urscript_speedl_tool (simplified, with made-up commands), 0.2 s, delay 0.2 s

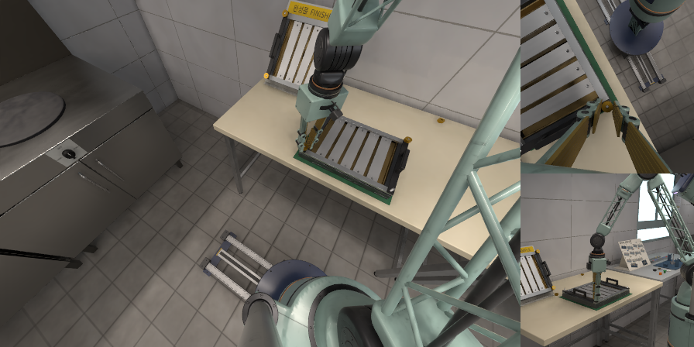R 179 555 468, 0 100 0, -94 0 -35, 28. Base. Camera 634, 0 86 51, 100 0 0

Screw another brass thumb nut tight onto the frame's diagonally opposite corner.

speedl(in_tool([0.002, 0.001, 0.002, 0.00, 0.00, -0.24]), a=5)
rq_move(197)
set_base([0.000, 0.000, 0.00])
